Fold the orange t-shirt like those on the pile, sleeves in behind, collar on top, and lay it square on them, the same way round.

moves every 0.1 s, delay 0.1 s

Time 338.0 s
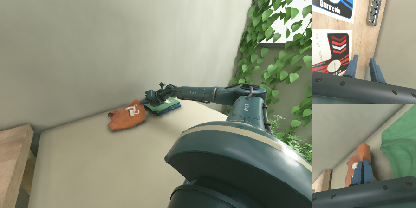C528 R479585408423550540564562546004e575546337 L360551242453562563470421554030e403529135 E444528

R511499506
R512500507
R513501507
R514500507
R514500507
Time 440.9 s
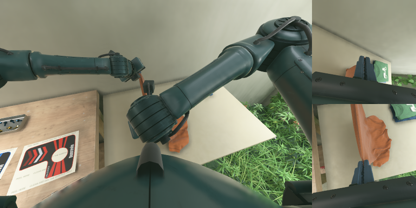C548 R496590304503586550595482527003e561528312 L475590379516561577583450523003e405534301 E498548

R475526492498500501500 L473526494497500505500e488503493
R476526492497500501500 L475526494497500504500
R477527492497500501500 L477526495498501504500
R478527492497500502500 L476527495497501504500
R479528492497500502500 L477528495497501504500
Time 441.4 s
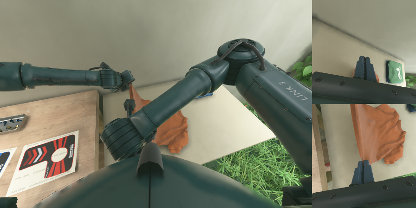C548 R482605300501588547595484527003e544540312 L461606375512567573587458524003e397538296 E498548

R480528492497500503500 L478528496498500504500
R480528493497500503500 L479528496498500503500
R480528493497500502500 L479527496498500503500
R481528493496500502500 L480527496498500504500
R481528494496500502500 L480528496498500504500
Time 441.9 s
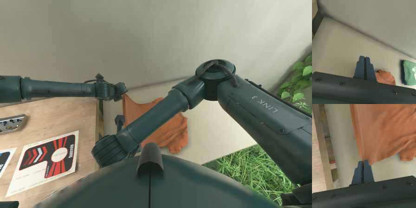C548 R471620296498590543596489527003e535551309 L450621372508571570590465525003e394544294 E498548

R482528494496500502500 L481528497499500504500
R483528494497500502500e487515492 L481528497499500503500
R484526494497500502500 L483527497499500503500
R486524495496499502500 L485524497
R488522495 L487522498500500502500
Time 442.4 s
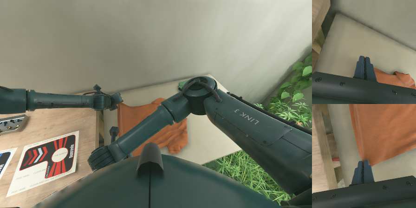C548 R463634294495592539596494527003e529558306 L442635370505573568592470526003e393550292 E498548

R489520496497500501500e496520492 L488519499500500502500
R490518496e499524491 L489517499
R491517496497500500500e499521491 L490516499500500501500
R492515497e497513493 L491514500
R494512497e497507495 L493512500
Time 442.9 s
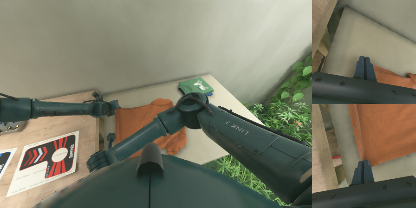C548 R457644292495594535596495527003e526568301 L436645368504574567592472526003e393556291 E498548

R497507498 L496506501
R500503499499500500500
hold
hold
hold
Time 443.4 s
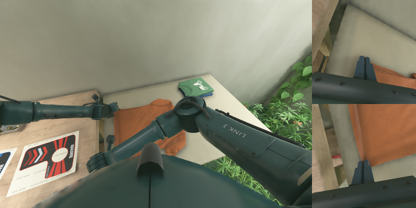C548 R456646292494594535596496527003e525570300 L435648368504574567592472526003e393558290 E498548

R500500499499499500514 L499499502501500501506
R500501499499499500506
R500501500499500500500 L500498503
hold
R501500501500500500510 L501499500500500500510
R500500500
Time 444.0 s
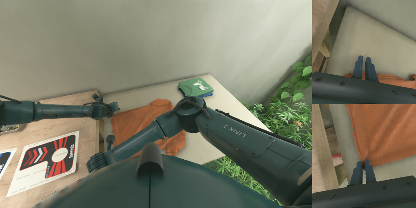C548 R456647292494594534596496527009e525571300 L435647368503573568593473526013e393558290 E498548

R499500500500500500515 L500498500500500500511
hold
R498499500500500500504 L500497500500500500505
R497494500 L499492499
R496489499500500500504 L498486499499500502504
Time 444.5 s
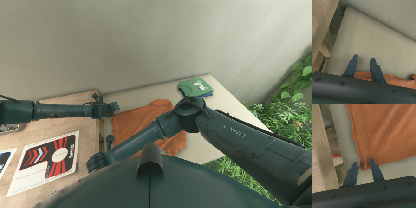C548 R455646292494594534596496527032e524570300 L435646368503574568593473526032e392557290 E498548

R496483499 L497480499
R498478499500500500503 L499476500499500502500
R503473501501500501500 L503472501500499502500
R510470504501500501503 L509469503501499501505e500481503
R518467507501499502500 L515468505502499500500e503481505
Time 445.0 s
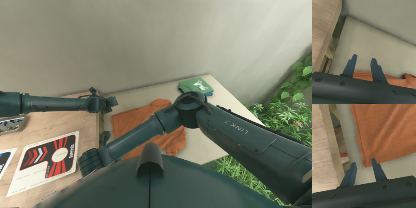C548 R455636291493594534596497527039e525566302 L435635368500574567593476526036e390550290 E498548

R523467508501499502500 L521469507502499500503
R527473509 L525474507501499501500
R528481509501500501500 L527481508501499501500
R528490509 L527490508502499500500
R528497508501500501503 L526497508502499499500
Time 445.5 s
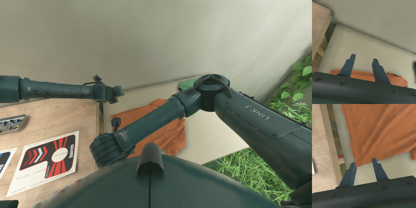C548 R467621295490593536596499528042e538557309 L446620372498572569593476527044e395542295 E498548

R529500508502500501500e529492506 L527500508502499498500
R530500508 L528500508
R532500508502500500500 L530500508502500499500
R533500507 L531500509502500499500
R534500507502500500500 L532500509502499499500
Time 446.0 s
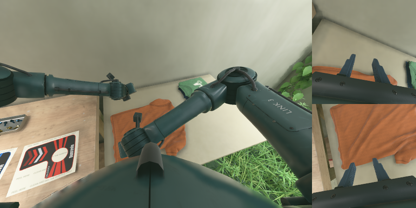C548 R483620299489592538596500529045e555554312 L461620376499570572592473528044e406545301 E498548

R535501508 L534500509502499499500
R537500508501500500500e540490496 L536501509503500499500
R538500507502500501500e542490493 L537500510503500498500
R539500507e544491489 L538500510
R541500508502500500500e546491485 L539500510502499499500
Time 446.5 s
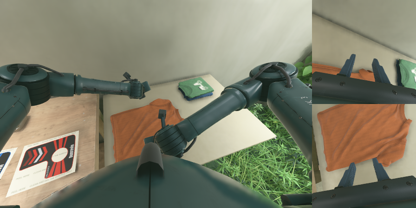C548 R505620303487590541596500529045e581549308 L482620382500566575591469527044e425550307 E498548

R542500508502500500500e547490481 L541501510502499499500
R543501508e548491475 L542502511502500499500
R545501508502500500500e550490469 L543501512503500499500
R543501507e547489466 L542501510
R527500504 L527501505501500499500
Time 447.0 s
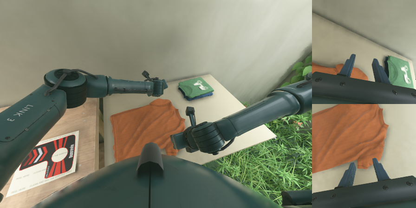C548 R526620307487589544596500529045e602545297 L502620387500564577590467527044e444554308 E498548

L509500502
hold
hold
L499500500
R499500501 L496500501500499500500 B500500497
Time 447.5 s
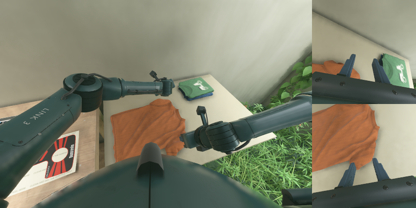C548 R533620308487589544596500529045e609543291 L509621388501563578590466527044e451556307 E498548

R495500502500499500500 L490500501500498500500 B500500492
R493500503500497500500 L486500501500498500500 B500500488
R492500503500497500500 L485500501500498500500 B500500487
R493500503501498500500 L487500500500498500500 B500500488
R495500502 L491500500500498500500 B500500491
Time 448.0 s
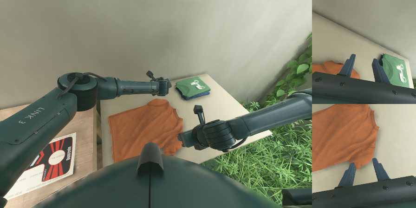C548 R530620309486589544595499532045e607543293 L504621389499563578589466529044e447556308 E498548

R498500501500499501500 L496500500
L499500500
hold
hold
hold
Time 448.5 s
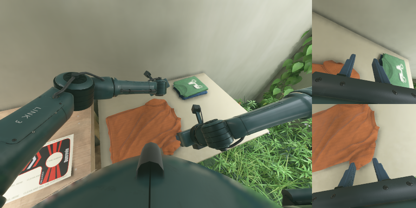C548 R529620310484588544594500533045e607544294 L501621389497563578589466531044e445556308 E498548

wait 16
R500499500 L500499500
Re501502499 Le497502501
Re502504498 Le496505502
Re503506498 Le495507502
Re503506498 Le495506502
R500500500e502506498 L500500500e496506501
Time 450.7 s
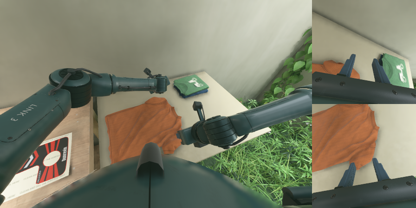C548 R529615310484588544594500533045e607540293 L501616389497563578589466531044e444553309 E498548

Re502504498 Le497505501
R500501501 L500501500
L500501500
R500500500
hold
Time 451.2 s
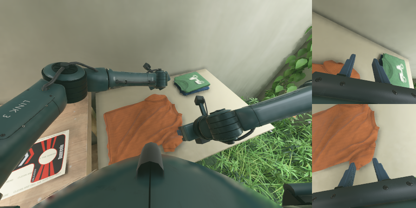C548 R529610310484588544594500533045e608537292 L501610389497563578589466531044e443550309 E498548

hold
R500501500500501500500 L501501500500500500503
R500502500499504501500 L501501499500500501500
R500504500497507502500 L502502498500501502500
R500505501496510502500 L503504498500501502500
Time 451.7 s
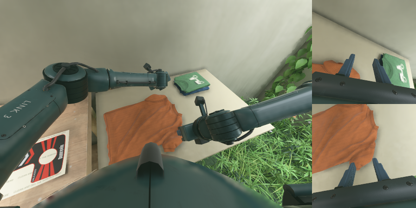C548 R529611310485589544596502529045e608538293 L501611389497563578589467531047e443550309 E498548

R500505501496511502503 L503505498499501502500
R499506500496512503500 L503504499499501503500
R499506500496513503500 L503504498500501503500
R500507500495514503500 L504505498500501503500
R500507500495515503500e496505504 L504505498499501503500
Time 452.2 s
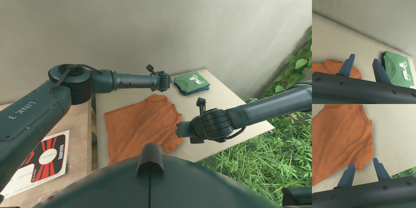C548 R529614310490591540599508507048e606541294 L503613388495563577591471529047e446551309 E498548

R499507500495515504500e496505503 L504505498499501503500
R499507500495515504500e495505503 L504505497499501504500
R499507500495515504500e497506502 L504505497500501504500
R500508500494516503500 L505506497500501503500
R499508500494516503500 L504505498499501503500
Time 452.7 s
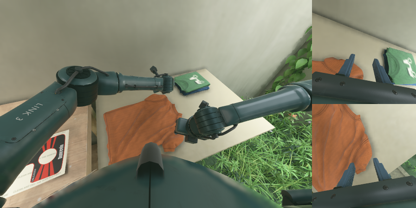C548 R528617310494594533596515478048e604544296 L506615386493564577593478528047e449552308 E498548

R499508500495516504500 L504506498499501504500
R499507500495516504500 L505506498500501504500
R499507500494516504500 L505506498500501504500
R499508500494516504500 L504505498499501503500
R499507500495516504500 L504505497499501503500
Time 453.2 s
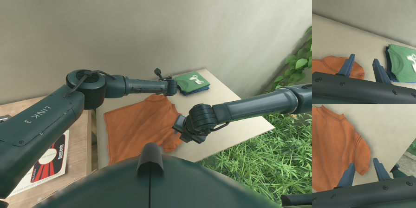C548 R528622310496597524582517445048e603550296 L508619385490564576595485526047e455554307 E498548

R499507500495515503500e500505500 L504505498499501503500
R499507500495514503500e497503501 L504505498499501503503
R498507500495513503500 L503504498500501503500
R499506500496513503500 L504505497500501503500
R499505500496513503500 L504505498499501503500
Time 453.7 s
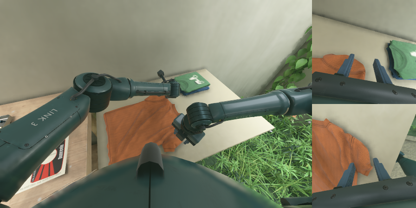C548 R527625310495598517565516426048e602552296 L510621384487564576596490524050e458555306 E498548

R499505499496512503503 L503504498499501503500
R499505500496510503500 L503503499500501502500
R499504500497509502500 L503503499500501502500
R500502500498505501500
R500501500
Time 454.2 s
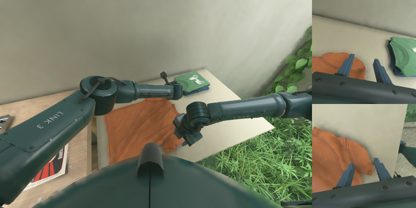C548 R527628310494599512549514414051e603555295 L512623383486564575597495523050e461557305 E498548

hold
hold
R499500500 L499500500
R497500501 L496500500500499500500 B500500497
R495500502500499500500 L490500501500498500500 B500500492
R492500502500497500500 L485500501500497500500 B500500487
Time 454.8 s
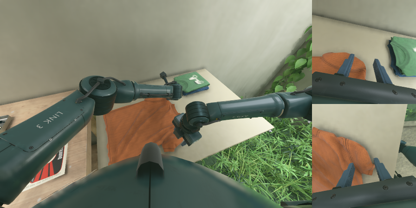C548 R526628310493599512549514414051e602555296 L510623383485564575597495523050e461557305 E498548

R490500502500496500500 L482499501500497500500 B500500484
R490500503500497500500 L482500501500497500500 B500500483
R491500503501497500500 L483500501500497500500 B500500484
R492500502 L486500500500497500500 B500500487
R495500501500499500500 L491500500 B500500492
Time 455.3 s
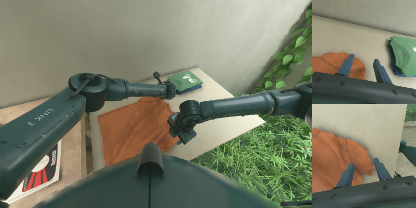C548 R521628311493599512554514417051e598556299 L501623384481564574596495529050e454556307 E498548

hold
hold
L500500500
R500499500 L500499500
Re501502500 Le498501501
Re501505501 Le497504502
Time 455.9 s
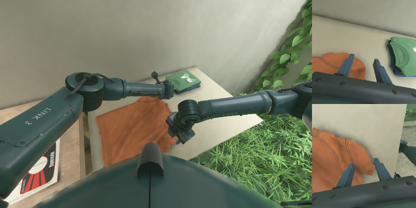C548 R520628312493599512554514417051e597556299 L500623384480564574595495530050e452556307 E498548

Re502507501 Le496505502
Re502508501 Le495506502
Re502509501 Le495507502
Re502509501 Le496507502
R501500500e501508501 Le497506501
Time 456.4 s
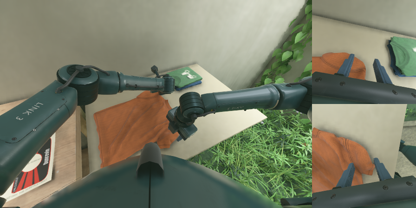C548 R520619311493599512554514417051e598551299 L500614384480564574595495530050e450550309 E498548

R500501501e501506501 L500500500e497505501
Re500505500 Le498504501
hold
hold
hold
